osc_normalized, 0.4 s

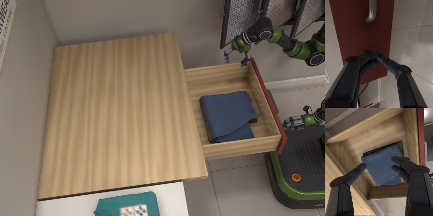R 529 -195 263, 13 -2 -99, -98 16 -14, 56, tips 0 -37 146, 12 36 147, -12 36 147. L 296 63 52, 90 -4 -43, -43 2 -90, 0, tips 0 4 144, 12 -6 146, -12 -4 146. Base. Camera 856 994 1453, 3 -61 -79, -100 2 -5

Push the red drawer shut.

[0.000, 0.000, -0.006, 0.000, 0.000, 0.000, 0.11, 0.000, 0.000, 0.000, 0.000, 0.000, 0.000, 0.000, 0.000, 0.000, -0.001, -0.001, -0.002, 0.000, 0.000, 0.000, 1.00, 0.000, 0.000, 0.000, 0.000, 0.000, 0.000, 0.000, 0.000, 0.000, 0.000, 0.000, 0.000]
